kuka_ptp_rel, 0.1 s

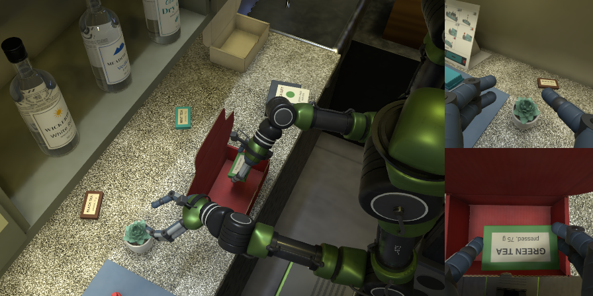R joints -24 -8 111 32 -74 95, 456 -12 140, 40 2 -91, 16 -99 5, 87, tips 0 -52 145, 12 49 147, -12 54 146. L joints 11 -19 117 50 -37 53, 550 295 241, 84 39 -38, 42 -91 0, 57, tips 0 38 145, 12 -37 146, -12 -36 146. Torso joints 824. Base. Camera 156 681 1287, 27 -51 -82, -89 -46 0

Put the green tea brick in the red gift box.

R: PTP_REL {A1 -0.64, A2 0.92, A3 -1.96, A4 -0.13, A5 1.20, A6 -0.02}
R: GRIP(71.7)
L: PTP_REL {A1 0.00, A2 0.06, A3 -0.05, A4 -0.02, A5 -0.01, A6 0.02}
L: GRIP(57.4)
